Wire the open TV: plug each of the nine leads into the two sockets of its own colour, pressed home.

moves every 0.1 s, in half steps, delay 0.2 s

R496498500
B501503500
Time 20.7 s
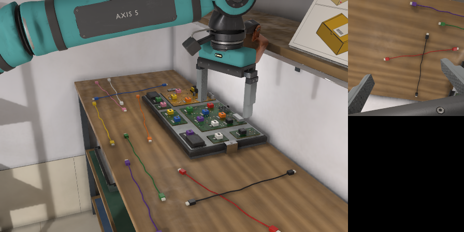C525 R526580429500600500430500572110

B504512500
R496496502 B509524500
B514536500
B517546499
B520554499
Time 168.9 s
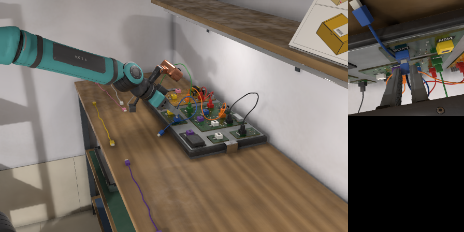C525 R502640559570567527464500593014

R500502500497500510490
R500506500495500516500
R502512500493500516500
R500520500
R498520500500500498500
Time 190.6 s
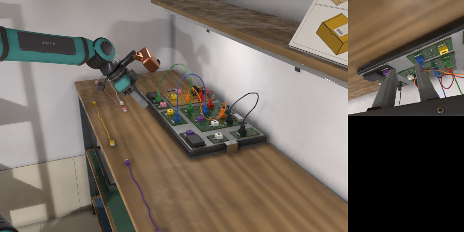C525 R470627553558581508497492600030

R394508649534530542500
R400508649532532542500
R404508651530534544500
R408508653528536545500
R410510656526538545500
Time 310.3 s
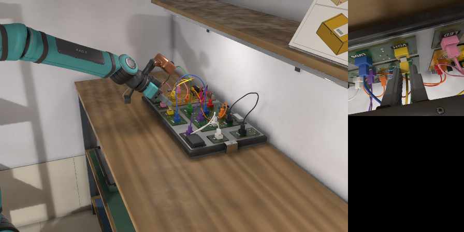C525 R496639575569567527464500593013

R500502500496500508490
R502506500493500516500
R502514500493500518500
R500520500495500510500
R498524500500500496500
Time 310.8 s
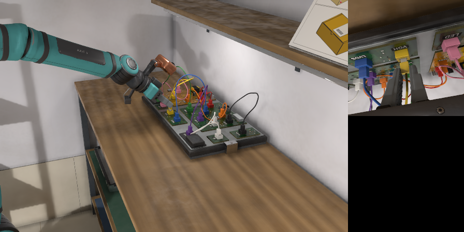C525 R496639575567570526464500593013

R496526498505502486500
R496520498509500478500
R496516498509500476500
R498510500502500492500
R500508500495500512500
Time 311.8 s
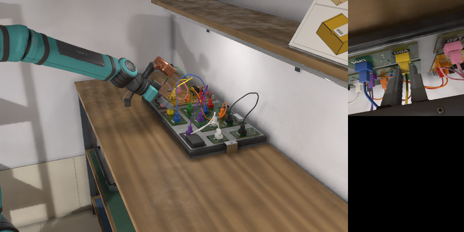C525 R496641575570566526465500594013

hold
R498502500500500504517
R498498500
R500496500
R496490498500498500500
R484474493502498498500
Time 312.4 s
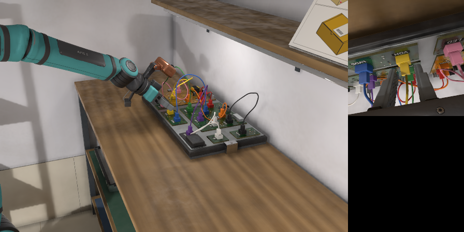C525 R496642575569567526465500593030

R469456488504496494500
R451436481508496492500
R439422477508496492500
R431414472504498496500
R429412470498502504500
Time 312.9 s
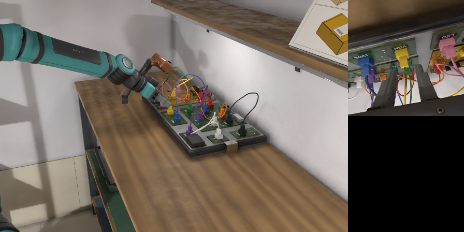C525 R491635574570565529463498593030

R428416468491506518500
R430422468484506529500
R435432471482504535500
R439440475482500535500
R447450479486498529500
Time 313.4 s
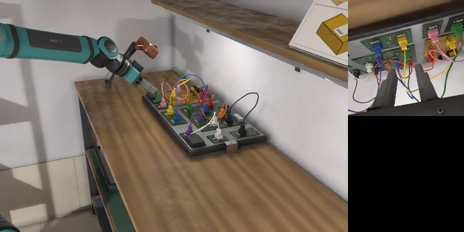C525 R478619568566571525465499594030

R459458484493498522500
R473470489
hold
hold
hold
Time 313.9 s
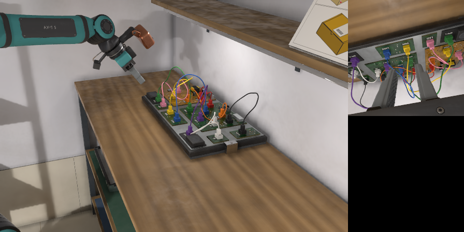C525 R469610565553582521464500593030

hold
hold
hold
hold
hold
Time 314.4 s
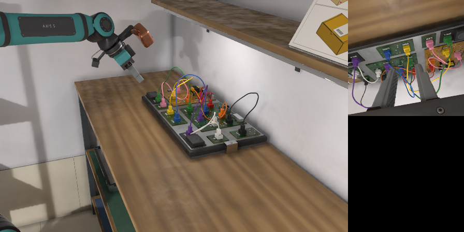C525 R469610565553583520464499593030

hold
hold
hold
hold
hold
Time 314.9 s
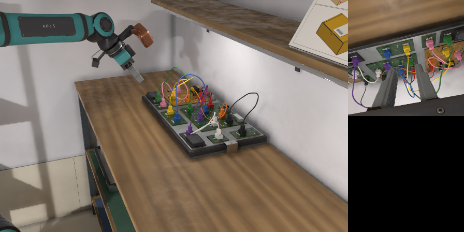C525 R469610565553583520464499593030

done
